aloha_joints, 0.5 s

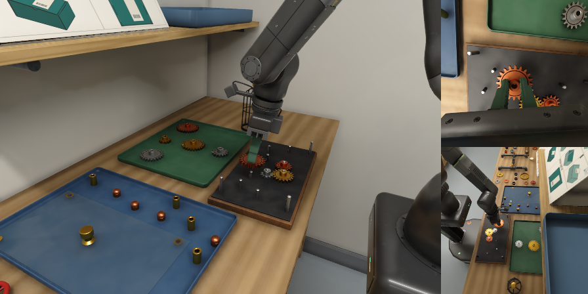R joints 9 36 108 6 28 -25, 454 -117 93, 14 2 -99, 20 -98 0, 18. Torso joints 465. Camera 263 483 428, 38 -81 -45, -90 -44 4
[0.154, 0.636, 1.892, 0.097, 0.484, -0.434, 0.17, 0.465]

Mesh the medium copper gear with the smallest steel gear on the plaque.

[0.155, 0.704, 1.896, 0.113, 0.412, -0.453, 0.00, 0.465]
